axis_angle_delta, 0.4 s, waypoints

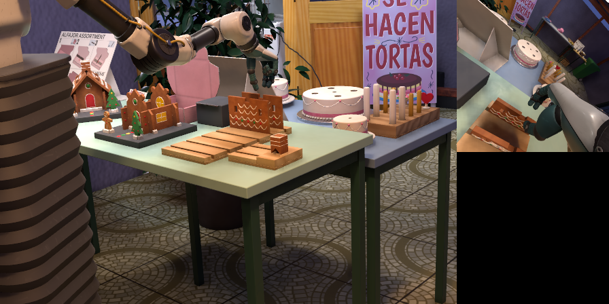R 572 -520 150, 2 -1 -100, 89 -46 2, 32, tips 15 23 124, 24 70 125, 6 70 125, -10 40 66, -21 39 59. Base. Camera -1359 -1033 536, 91 30 -29, 29 -95 -7

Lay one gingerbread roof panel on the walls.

position: 0.0 0.1 -0.8; rotation: -0.45 -0.88 -0.11 0.2; gripper: 2.9; thumb: 0.0 0.2 0.0; index: 0.0 -0.2 0.0; middle: 0.0 -0.2 0.0; ring: 0.0 0.0 0.0; little: 0.0 0.0 -0.1
base: 0.0 0.0 0.0
